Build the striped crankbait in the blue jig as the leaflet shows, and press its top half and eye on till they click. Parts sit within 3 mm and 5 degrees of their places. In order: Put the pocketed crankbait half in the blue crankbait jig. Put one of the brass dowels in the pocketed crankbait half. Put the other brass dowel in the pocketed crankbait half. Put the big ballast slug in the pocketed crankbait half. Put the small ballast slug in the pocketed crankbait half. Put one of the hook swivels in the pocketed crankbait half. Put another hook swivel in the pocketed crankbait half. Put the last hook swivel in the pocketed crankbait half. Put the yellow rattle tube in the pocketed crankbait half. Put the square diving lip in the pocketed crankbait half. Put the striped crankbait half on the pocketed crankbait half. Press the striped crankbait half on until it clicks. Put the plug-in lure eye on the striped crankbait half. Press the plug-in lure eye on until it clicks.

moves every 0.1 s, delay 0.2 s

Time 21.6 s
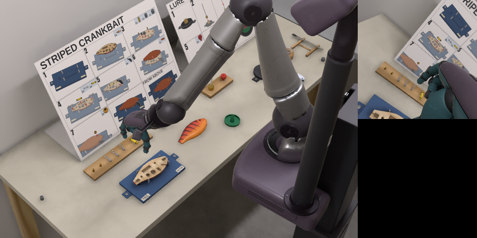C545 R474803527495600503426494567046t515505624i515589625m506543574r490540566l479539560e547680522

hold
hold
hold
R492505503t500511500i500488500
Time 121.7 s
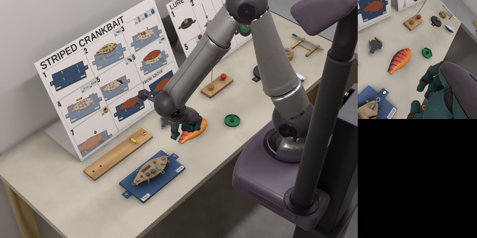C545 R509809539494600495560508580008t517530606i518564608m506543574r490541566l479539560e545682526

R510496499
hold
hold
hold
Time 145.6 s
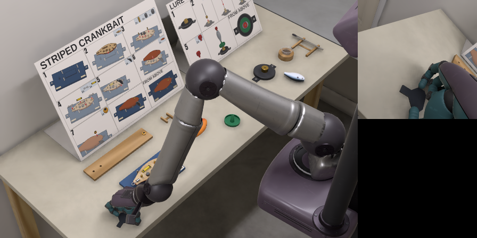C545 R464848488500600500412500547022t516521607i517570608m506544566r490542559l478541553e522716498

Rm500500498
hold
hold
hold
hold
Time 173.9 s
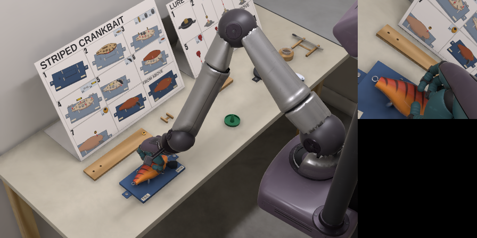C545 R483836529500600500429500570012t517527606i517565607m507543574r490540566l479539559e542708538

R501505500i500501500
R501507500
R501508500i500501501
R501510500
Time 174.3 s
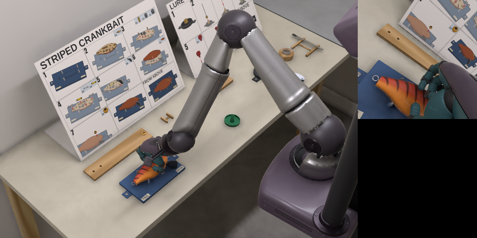C545 R483837529499600500429500570013t517527606i517566606m507543574r490540566l479539559e542709538

R501511500i500501502
R501512500t501501501i500500501
R501512501t500503500i500497500m500500498r500500498l500500498
R501512501t501506500i501495500m500500497r500500497
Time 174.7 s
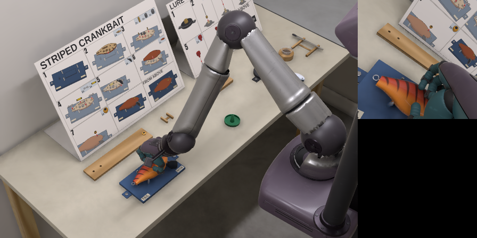C545 R484837529499600500429499570013t517527605i518567606m507543574r490540566l479539559e541710538

Rt501507499i501493499m500500497r500500497l501500497
Rt501507500m500500497r500500497
Rm500500497r500500497l501501498
R501511501t501505501i500497501m500500497r500500497l500500498
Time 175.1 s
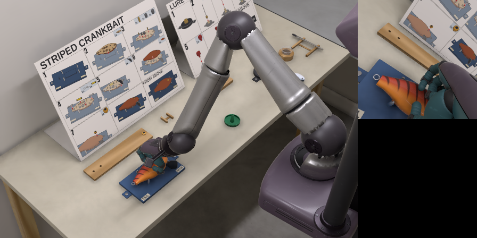C545 R484838529499600500429499570009t517529603i518564604m507543571r490540563l479539556e541710538

Rt501503502i500498502m500500497r500500497l500500498
R502510500500500499500t501500503i500501503m500500497r500500497l500500498
R502510500t500498503i499502503m500500497r500501498l500501498
Rt500497503i499503503m500501499
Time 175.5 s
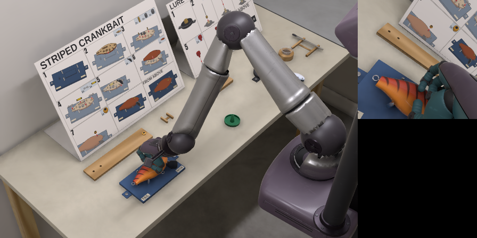C545 R483838530499600500429499570005t517532603i518562604m507543567r490540559l479540554e541710539

Rr500501500l500501500
R502505500t501496504i499504504m500500503r500500501l500500502e499505504
R502500499t500494504i498507504m500500506r500500504l500499504
R502494499t500492504i498508504m500499507r500498504l500499503
R502489499t500492503i498508503m500500506r500500506
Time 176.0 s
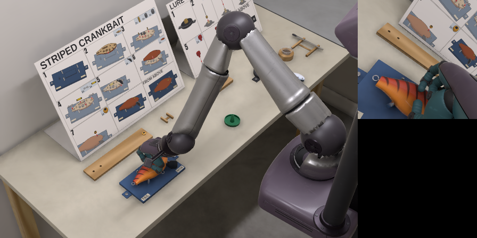C545 R483838530499600500429499570006t517532603i518562604m507544567r490541559l478541554e541710539

R502483500t500493503i499507503l500500502
R502479500t500497501i499503501r500500502
R502479500t500499500i500501500r500500501
R502482500t500501499i500499499l500500501
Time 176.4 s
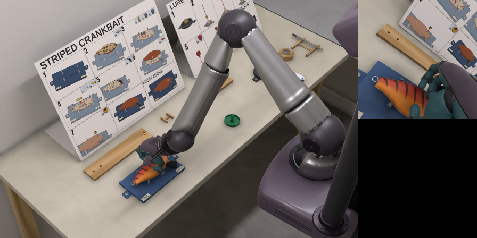C545 R483835529500600500429500570019t517523607i517571608m507544574r490540565l478540557e544707537

R501488500l501499502
R501493500t500501500i500499500
hold
hold
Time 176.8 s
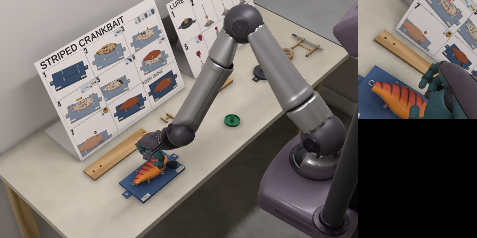C545 R484829529500600500429500570019t517523606i517571607m507544574r490540566l479539559e546703536

hold
hold
R500495507t500504500i500495500
R499491516
R497490533
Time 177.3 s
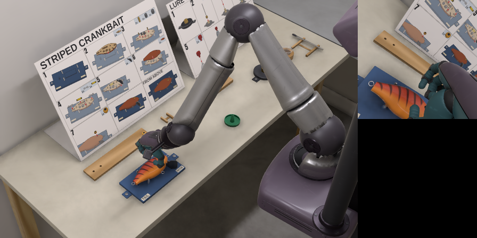C545 R483829529500600500429500570018t517524606i517570608m507544574r491540566l479539560e546702536

R494493548500499501500t500502499i500497499m500500499l500500499
R492496564t500501500i500499500m499500500l500501500e515504520
R490499574501499501500t500501499i500496499m500500499r500500499l500500499e513509524
R490505576501499501500t501500500i500501500m500500501r499500500l500500501
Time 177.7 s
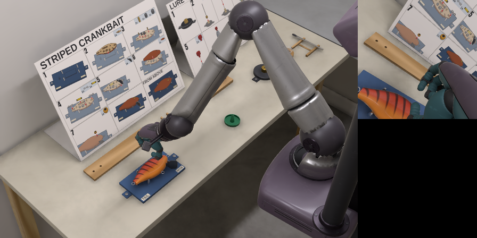C545 R482827540500600500429500570011t517528606i518565607m507544574r491540566l479539559e550701539

R491512572
R494519558501499501500t500500501m500500501
R496523541
R498523524
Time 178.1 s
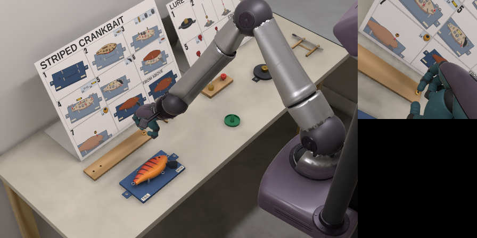C545 R478829563499600501428499569011t518528606i518565607m506544575r490540566l479539560e552706546

R499520512
R500515505
R501510501
R501506500
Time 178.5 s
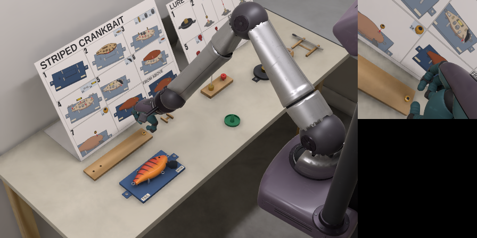C545 R477836571499600501428498569011t517529607i518566607m506544575r490540566l479539560e551713551

hold
hold
hold
hold
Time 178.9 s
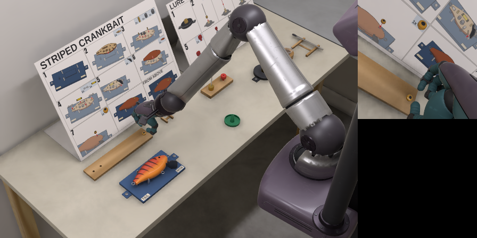C545 R477838571499600501428498569011t517529607i518566607m506544575r490540566l479539560e551714552

R499507501
R497514502
R496518503500499500500
R497518502
R499514501e498515508
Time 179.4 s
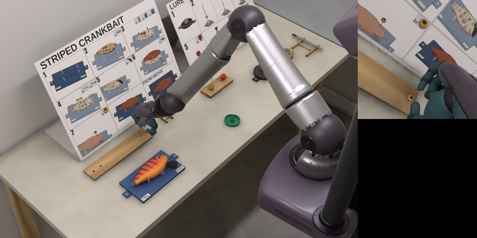C545 R476841572499600501428498569011t517529607i518566607m506544575r490540566l479539560e549717553

R500510500e500512507
hold
R501502500
hold
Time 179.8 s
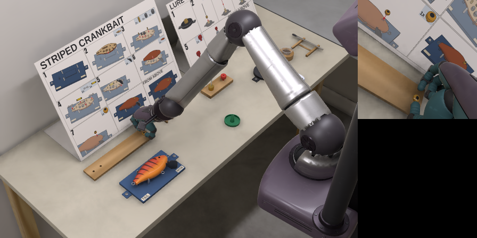C545 R476845572499600501427498568011t517529607i518566607m506544575r490540566l479539560e549721555

hold
Rt500505500i500495501
hold
Ri500495500
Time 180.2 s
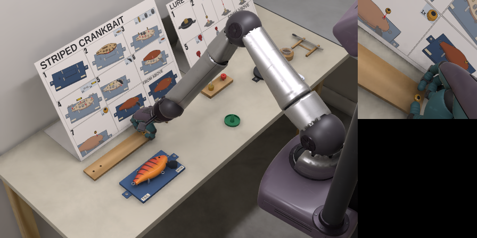C545 R476846572499600501427498568009t517530607i518565608m506544575r490540566l479539560e549722555

Ri501495500
Rt500501500
Rt500501500
Rt500503500
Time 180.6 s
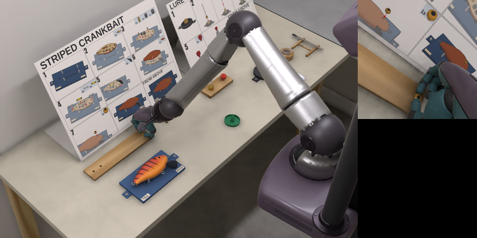C545 R476845572499600501427498568002t517534607i519558608m506543574r490540566l479539560e549722555

Rt500500499i500497499m500500499l500500499
Rt501502498i501496498m500500497r500500497l500500497
Rl501500497
Rt501504498i501495498m500500497r500500497
Rt500505498m500500497r500500497l501501498
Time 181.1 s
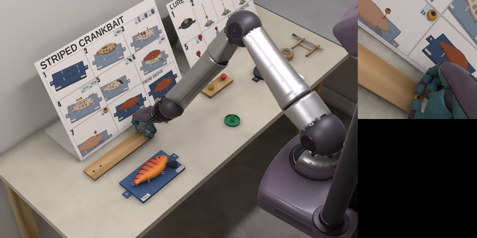C545 R476846572499600501427498568002t518534606i519557608m506544573r490540564l478539558e549722555

Rt500504498m500500497l501500498
Rt500503499i500497499m500500497r500500497l500500498
Rm500500497r500501498l500501498
R501499500m500500499
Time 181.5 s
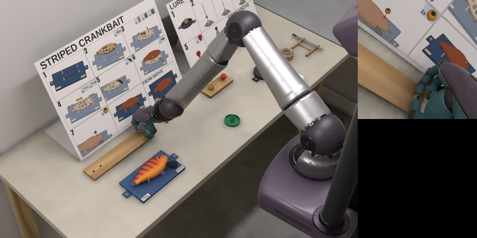C545 R476845572499600501427498568002t518534607i519557608m507544569r490540561l479540555e549722555

R501497500
R501493500
R501489500
R501486499500501500500
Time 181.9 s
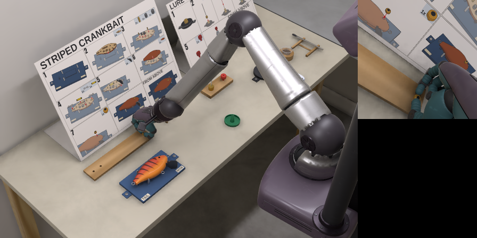C545 R476845572499600501427498568002t518534607i519557609m507544567r490541560l478541554e549721555

R503478495500503500500
R505470488500505500500
R512465472500507500500
R519467456500508500500
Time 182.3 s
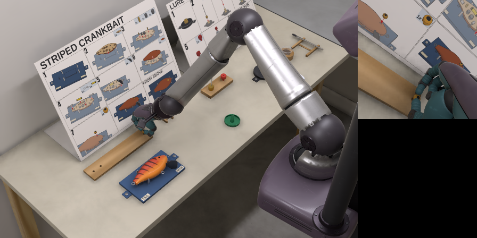C545 R476839571499600501429498570002t518534607i519557609m507544567r490541560l478541554e550715552

R525476442500509500500e504472477
R528487436500510500500e499480479
R527496439500509500500e493489483
R523501447500508499500t500502499m500500501r500501501l500499501e490495485
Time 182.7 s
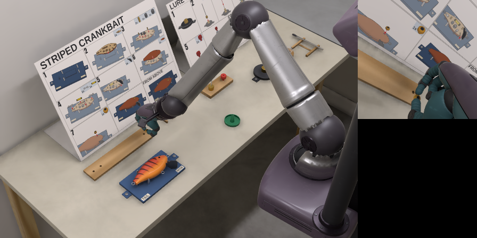C545 R481831558498600501435498576002t518534607i519557609m507544567r490541560l478541554e551706544

R518503460500506499500
R513505471500504499500
R509506483500503500500
R505506490
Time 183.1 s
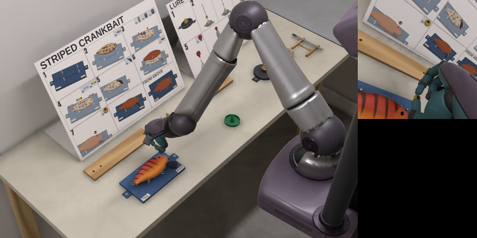C545 R488831542499600502441498581002t518534607i519557609m507544568r490541561l478540555e548705540

R503505496
Ri501497498
hold
Ri500497498
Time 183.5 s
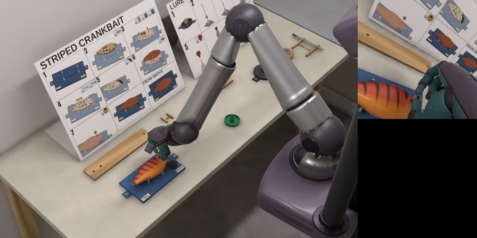C545 R489833539499600502443498582002t518534607i519557609m507544568r490542561l478540555e547706540

hold
Rt500503499i500496498m500500499r500500499
Rt500502499i501497498
R501499500498500499500
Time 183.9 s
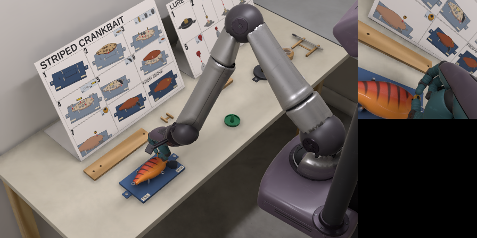C545 R489833539499600502443498582002t518534607i518557608m507544568r490542561l478540555e547706540

hold
R501500501498500499500m500500501
R501502501
R501503501
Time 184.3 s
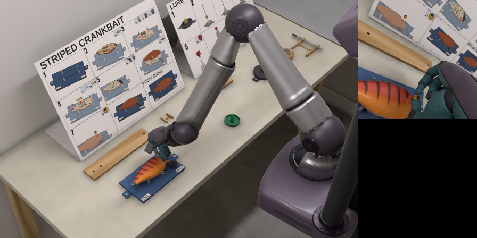C545 R489833539500600500443500582002t518533607i519557608m507544567r490542560l478540555e547706540

R501503500
R501502500
hold
R502501500
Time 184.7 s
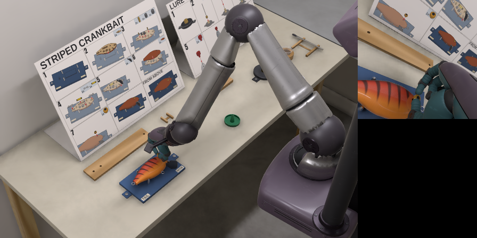C545 R489834539500600499443500582002t518533607i519557608m507544568r490542560l478540555e547707541

hold
hold
hold
hold
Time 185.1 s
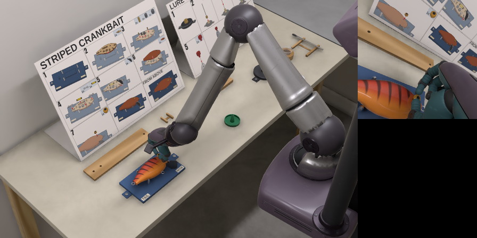C545 R490835539500600500443500582002t518533607i519557608m507544568r490542560l478540555e546707541

hold
R501500500
R501501500
hold
R501502500
R501502500
R501502500
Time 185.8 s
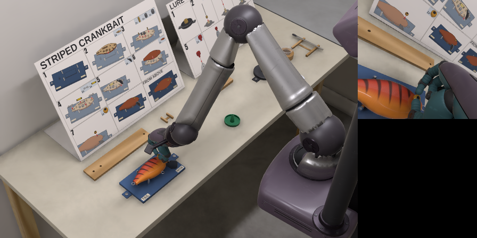C545 R490835539500600500443500582002t518533607i519557608m507544568r490542560l478540555e546707541

R501502500
hold
hold
hold
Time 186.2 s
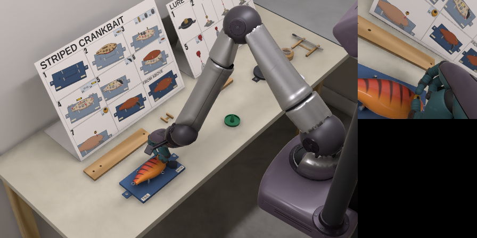C545 R489836539500600500443500582002t518533607i519557608m507544568r490542560l478540555e546708541

Ri500498499
Rt500501500i500499500
Rt500499500i500501500
Rt500496501i500503500
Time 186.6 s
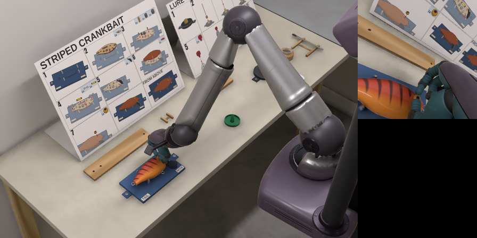C545 R489836539500600500443500582002t518533607i519557608m507544568r490542560l478540555e546708541

Rt500494501i500505500
Rt500498500i499506500m500500502r500500502l500500502
Rt500500499m500500504r500498503
Rm500500505r500499505
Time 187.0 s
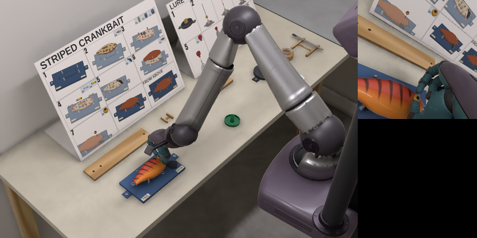C545 R489836539500600500443500582009t518529608i519561608m507544569r490541560l478540555e546708541

Rr500499503l501500502
R502498500r500500502
R502496500r500500501
R501494500m500500501r500500501l500500501
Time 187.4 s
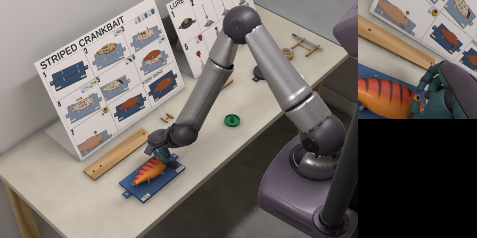C545 R490836539500600500443500582009t518530607i518564608m507543573r490540565l479540558e546708541

R501493500
hold
Rl500499501
hold
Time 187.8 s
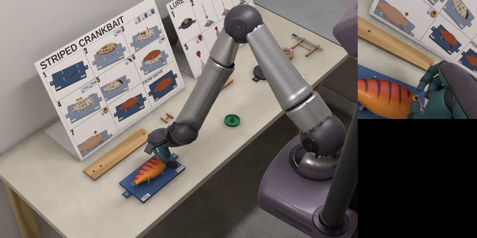C545 R490834539500600499443500582009t518530607i518564608m507543574r490540566l478540559e546707541

hold
Rt500505500i501495500
Rl501500500
R501500500i500495500
Rt500502500i500497500
R501502499
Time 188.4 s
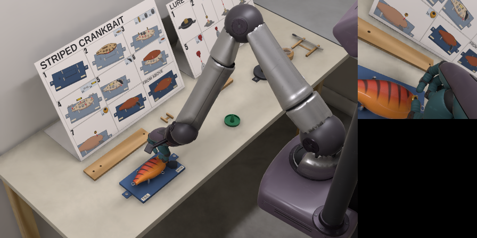C545 R490834539500600500443500582002t518534607i519559608m507543574r490540566l479539560e547706540

R501503499t500502500
R501504499t500499499i500498499
R501505500t500501498i500496498m500500498r500501498l500501498
R501505500t500499499i500499499m499500500r500501500l500501500
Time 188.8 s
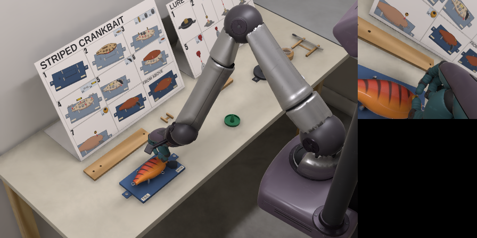C545 R490835538500600500443500582000t518536607i519557608m507543574r490540566l479539559e546707541

R501506500t500503499i500497499m500500499r500500499l500500499
R502507500t501504499i501497499m500500497r500500497l500500498
R502508500
R502510499m500500497r500500497l501501497
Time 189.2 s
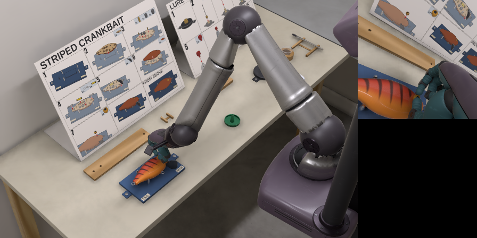C545 R489836539500600500443500582000t517535605i519556607m506543573r490541565l479539558e545708541

R501511499t500503500i500497500m500500497r500500497
R501511499
R501511498m500500497r500501497l500500498
hold
